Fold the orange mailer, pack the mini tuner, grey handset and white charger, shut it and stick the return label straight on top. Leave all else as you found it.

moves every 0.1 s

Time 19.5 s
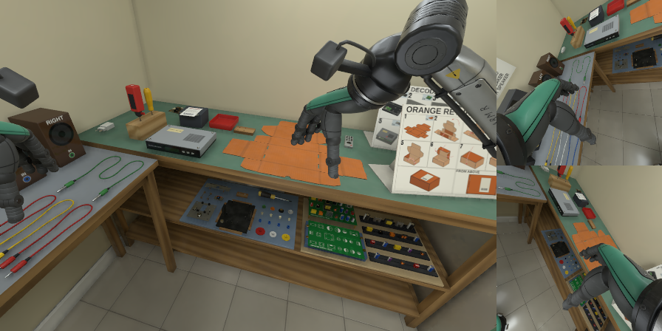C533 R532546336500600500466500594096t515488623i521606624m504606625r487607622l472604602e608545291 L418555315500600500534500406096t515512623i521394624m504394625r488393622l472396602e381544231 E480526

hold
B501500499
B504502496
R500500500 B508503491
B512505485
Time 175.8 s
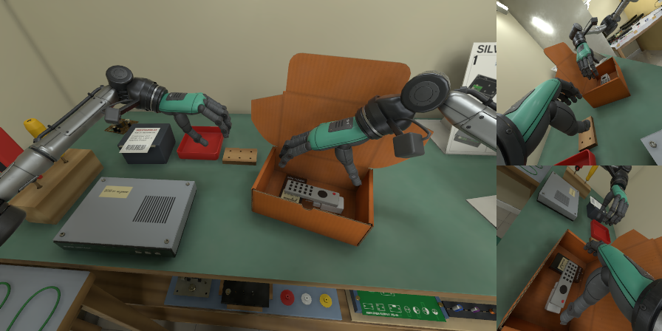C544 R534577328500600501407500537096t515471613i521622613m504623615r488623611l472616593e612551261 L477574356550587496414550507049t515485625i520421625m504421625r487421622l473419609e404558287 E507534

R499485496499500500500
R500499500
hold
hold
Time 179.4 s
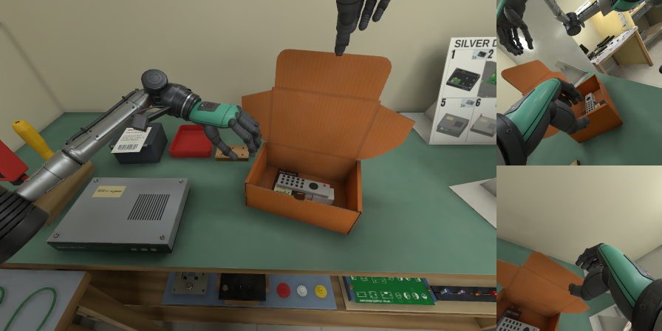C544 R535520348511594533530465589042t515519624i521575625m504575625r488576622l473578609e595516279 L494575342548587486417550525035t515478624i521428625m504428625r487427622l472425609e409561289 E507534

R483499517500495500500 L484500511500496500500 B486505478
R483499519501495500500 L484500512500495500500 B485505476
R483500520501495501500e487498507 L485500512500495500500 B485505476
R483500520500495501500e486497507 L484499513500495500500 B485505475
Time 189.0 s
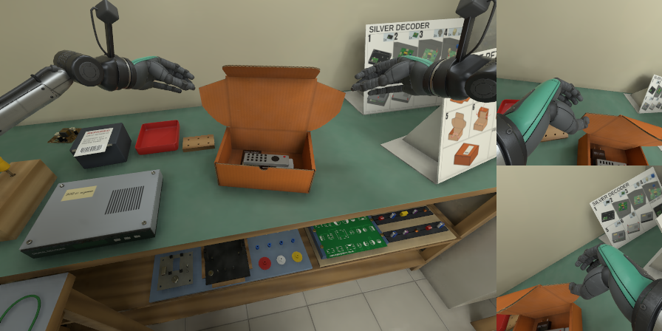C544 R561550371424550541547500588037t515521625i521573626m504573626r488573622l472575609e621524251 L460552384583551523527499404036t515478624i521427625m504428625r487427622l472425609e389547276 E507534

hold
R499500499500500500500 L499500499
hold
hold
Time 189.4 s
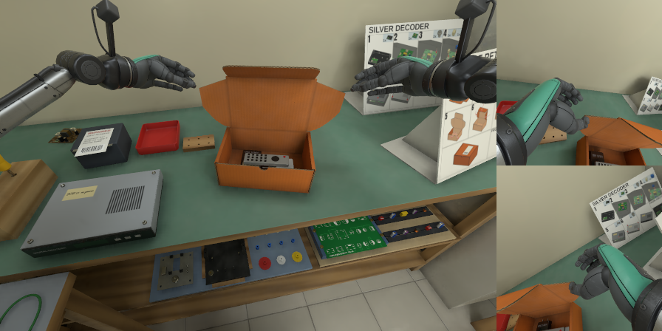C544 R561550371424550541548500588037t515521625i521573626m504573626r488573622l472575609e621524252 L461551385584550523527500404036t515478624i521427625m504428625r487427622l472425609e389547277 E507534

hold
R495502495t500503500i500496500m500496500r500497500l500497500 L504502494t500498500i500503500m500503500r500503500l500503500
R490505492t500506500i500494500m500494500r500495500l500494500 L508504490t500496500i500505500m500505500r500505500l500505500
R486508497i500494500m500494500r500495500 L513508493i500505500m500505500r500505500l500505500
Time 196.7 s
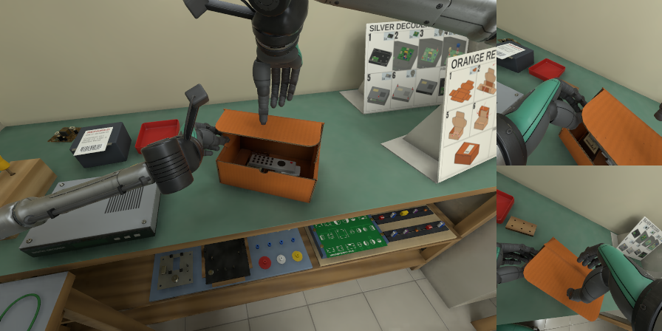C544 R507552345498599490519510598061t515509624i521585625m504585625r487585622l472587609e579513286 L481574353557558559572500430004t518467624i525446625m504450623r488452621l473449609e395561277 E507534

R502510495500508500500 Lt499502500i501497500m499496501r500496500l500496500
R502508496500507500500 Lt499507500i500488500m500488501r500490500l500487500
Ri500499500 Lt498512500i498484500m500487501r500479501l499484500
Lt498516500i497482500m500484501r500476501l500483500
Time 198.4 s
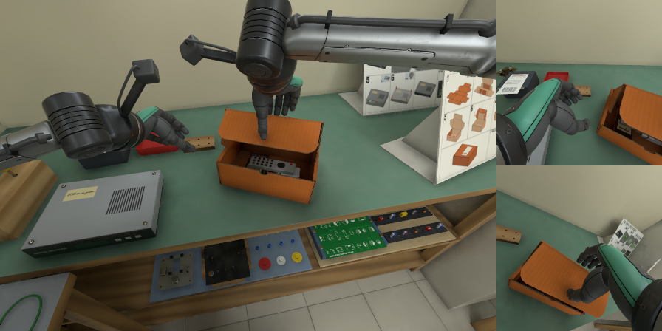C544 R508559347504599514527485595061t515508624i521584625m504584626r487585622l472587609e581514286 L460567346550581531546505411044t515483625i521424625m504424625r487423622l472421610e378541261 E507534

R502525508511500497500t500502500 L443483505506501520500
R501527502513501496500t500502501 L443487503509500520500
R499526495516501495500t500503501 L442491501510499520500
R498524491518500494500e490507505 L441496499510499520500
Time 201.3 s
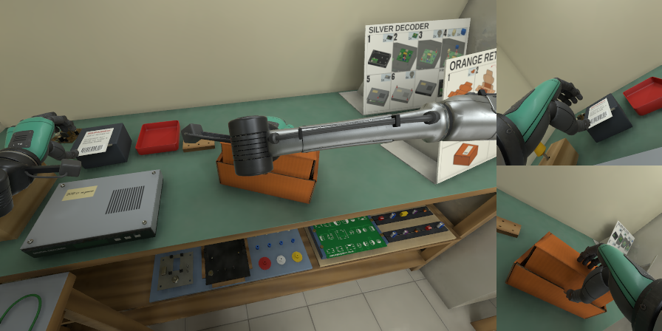C544 R507578342508596528527471592067t515506624i521587625m503589625r487585622l472582609e579521288 L392573352482570569518571432044t515483625i521424625m504424625r487423622l472421610e372523232 E507534

R497516491489500503500t500493500i500508500m500506500r500510500l500507500
R498517494493500502500t500489500i500511500m501511500r500514500l500514497
R499515496t500491500i500512499m501511500
R500513498i500506500m501509500l500509496
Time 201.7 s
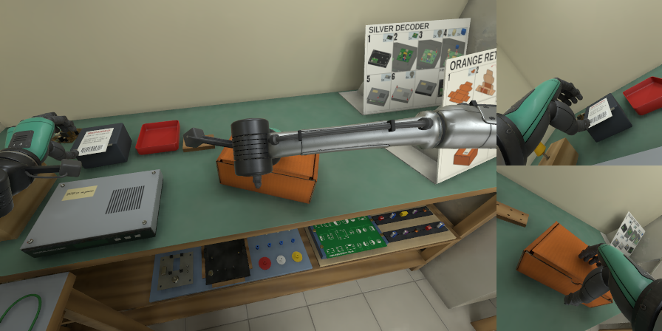C544 R506584339506598520527479594090t515495624i521600625m504600625r487598622l472596607e580525289 L392573352482570569518571432044t515483625i521424625m504424625r487423622l472421610e372523232 E507534

R500509500i500501500m500505500
hold
Ri500498500m500500501
Rm500499501
Rm500498501
R502490500499499500500t500506500i500493500m500494500r500496499l500494502e503491498 L501506500501500500500t500494500i500505500m500505500r500506500l500504500
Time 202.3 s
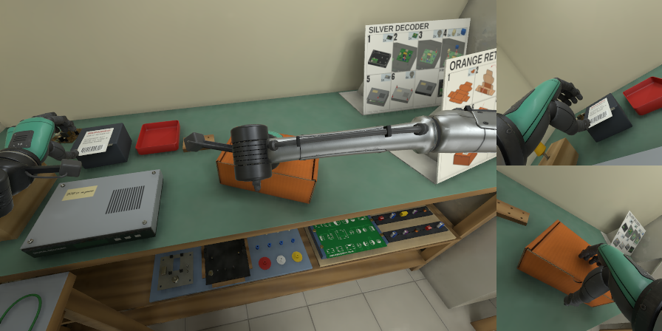C544 R506586339505598521527479594091t515495624i521599625m504603625r487599622l473597606e579526289 L392573352482570569518571432044t515483625i521424625m504424625r487423622l472421610e372523232 E507534

R503470498499498500500t500512500i500488500m500488500r500490499l500489503e508481495 L502516499504500501500
R509458498499493500500t500512500i500487500m500488500r500489500l499488502 L503523498506501501500t500494500i500505500m500505500r500506500l500504500
R518465499499486499500t500512500i500487500m500488500r500487500l499490500 L503526497507501502500t500498500i500502500m500501500r500504500l500504500
R528479501498480499500t500512500i500487500m500488500r500488500 L502522499507501502500t500495499i500503500m500501500l500505500
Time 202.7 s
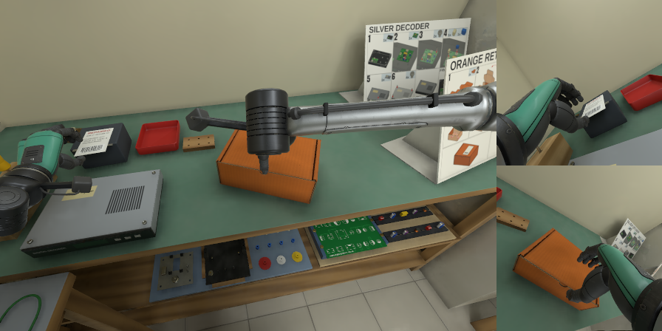C544 R510573339504598520517480596064t515508624i521584625m504589625r487587622l473581610e587519285 L393580351481565573516576437032t515477625i521430625m504430625r487430622l472426610e372526235 E507534

R534489502497476499500t500511500i500487500m500488500r500488500l500492499 L502516503505501501500t500498500i500502500m500502500l500501500
R537493503497474499500t500510500i500488500m500488500r500488500l500491500 L500510507t500495499i500502500l500502500
R537494503497473499500t500509500i500496500m500488500r500489500l500496500e544503462 L498505510501500500500t501489497i500506499m500504499
R537494503497473500500t500508500i500496500m500490500r500495500l500496500e539504461 L497503512t500498500i500501500m500501500
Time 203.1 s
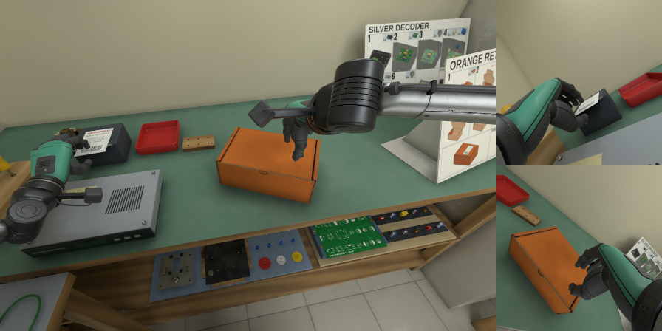C544 R523570340500599516483484597036t515521624i521570625m504574625r487571622l473572609e606520271 L392585354481562577515579440023t515471623i521433625m504432625r487431622l472429610e372529239 E507534

R537494503498473500500t500503500m500495500r500497500e532504463 L497502513t500504501
R537494503498473499500i500500501m499500500 L497501510
R537494503498473499500t501505499i500498500m500499500
R537494503498473499500t500502500i500499500
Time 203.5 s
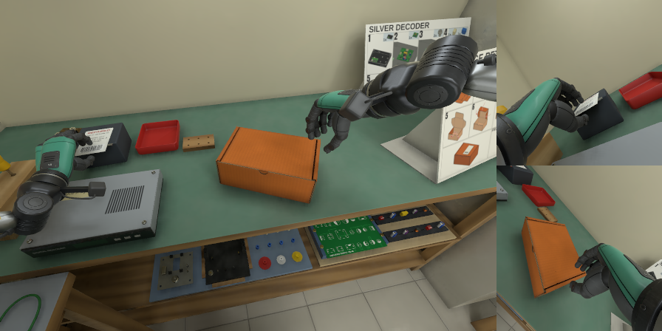C544 R538567341495599512448487585029t515525624i521569626m504569625r487568622l473570609e617521258 L392586357481561577515579440026t515474624i521433625m504432625r487431622l472430610e372531242 E507534

R537494503498473499500t500505499i500496499
R536494503498473499500t500499500i500499500
R535495502497473499500
R528496502498478499500i500501500
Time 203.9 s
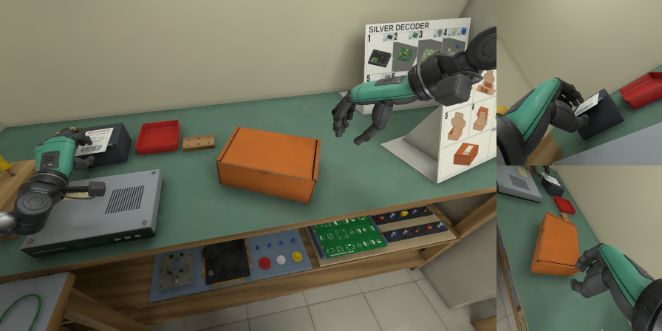C544 R553565342493600506421490561025t515527624i521566625m504568625r487568622l473570609e619525254 L392586357481561577515579440027t515474624i521433625m504432625r487431622l472430610e372531242 E507534

R514497501499487500500i500501500 L500500500
hold
hold
hold
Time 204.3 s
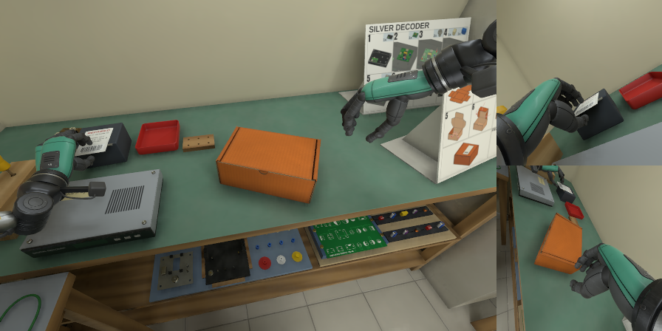C544 R556564342492600504415491551026t515526624i521567625m504568625r487568622l473570609e619526255 L392586357481561577515579440027t515474624i521433625m504432625r487431622l472430610e372531242 E507534

hold
hold
L499502503t500495500i500505500m500505500r500506500l500505500
L497503506
L497503505t500495500i500505500m500505500r500506500l500506500
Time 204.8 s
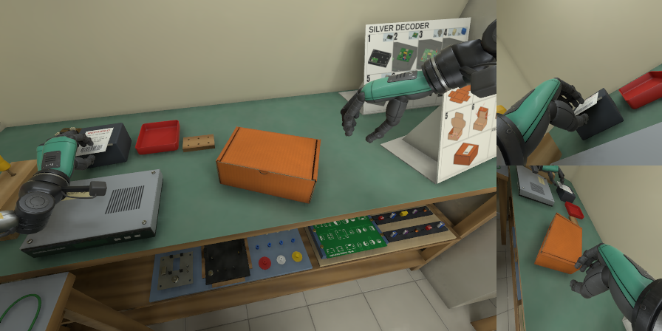C544 R556565342492600504415491551026t515526624i521567625m504568625r487568622l473570609e619526255 L391587359481561577515579440020t515471624i521436625m504436625r487436622l472433610e372532243 E507534

L499501502t500496500i500505500m500505500r500506500l500506500
Lt499496500i500505500m500505500r500506500l500506500
Lt499496500i500505500m500505500r500506500l500506500
Lt500496500i500505500m500505500r500506500l500506500
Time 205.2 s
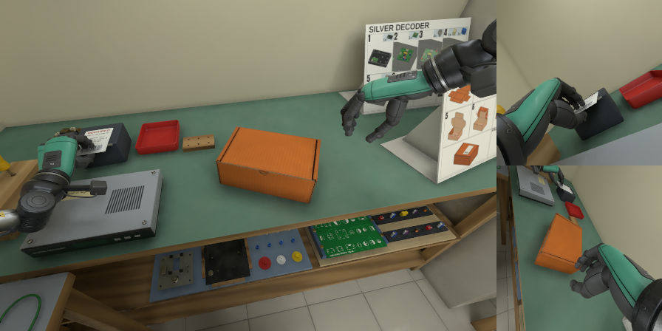C544 R556565342492600504415491551026t515526624i521567625m504568625r487568622l473570609e619526255 L391587359481561577515579440011t515467624i521441625m504441625r487442622l472440610e373532243 E507534

Lt500495500i500505500m500505500r500506500l500506500
Lt500495500i500506500m500505500l500505500
Lt500494500i500501500m500500499
Lt501494498i500504498m500502498r501503499l500503499
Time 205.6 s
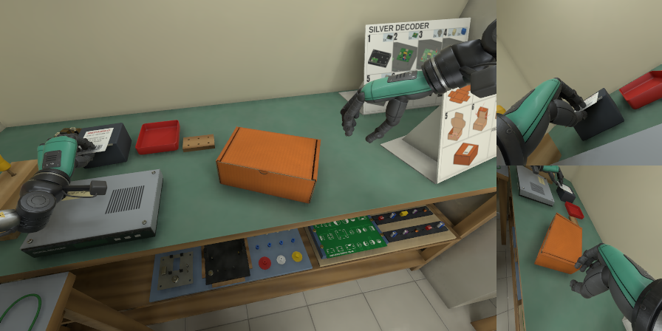C544 R556565342492600504415491551026t515526624i521567625m504568625r487568622l473570609e619526255 L391587359481561577515579441005t515465625i521445626m504444626r487448622l472447610e372532243 E507534

Lt501491496i500505497m500503498
hold
L500498499t501491497i499507498m501504499l500502500
L501492495501500500500t501491498i499507498m501504499r500503498
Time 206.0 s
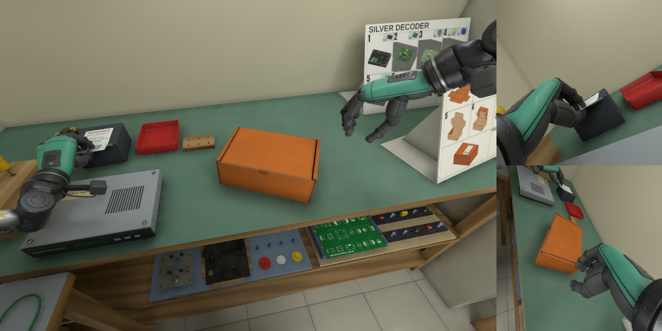C544 R556565342492600504415491551026t515526624i521567625m504568625r487568622l473570609e619526255 L391586359481561577515579441001t515461624i521446625m504445625r487448622l472449609e372532243 E507534

L502483491502500500500i499508498m500505499r500504498
L503476487503500500500t501491497i499509497
L503469486503500501500t501490497r501501500
L503465488503500501500t501489496
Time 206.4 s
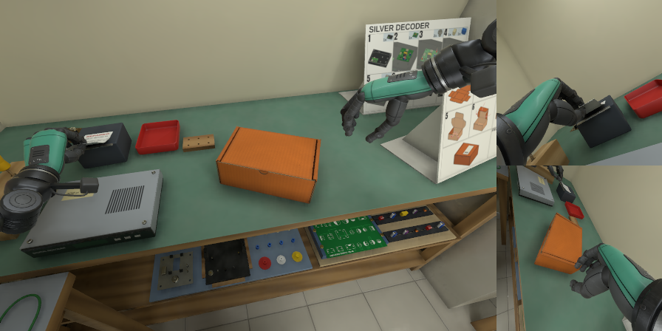C544 R556564342492600504415491551026t515526624i521567625m504568625r487568622l473570609e619526255 L392577355480558579514581444000t515459624i521448625m504448625r488451621l472450609e372528238 E507534

L507462492t501488496i500508497m501504498l500501500
L514463496500501500500
L527469502497503500500
L542478508494505499500
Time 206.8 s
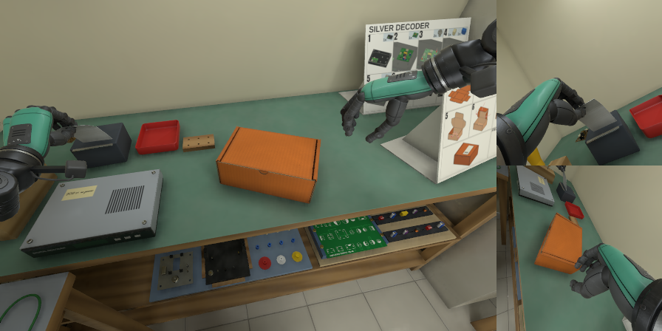C544 R556565342492600504415491551026t515526624i521567625m504568625r487568622l473570609e619526255 L398563353481558579513581443000t515459624i521448625m504447625r488450621l472451609e372523232 E507534

L555485513492507499500
L561490515491507498500
L563492515491508498500
L564493512492508499500
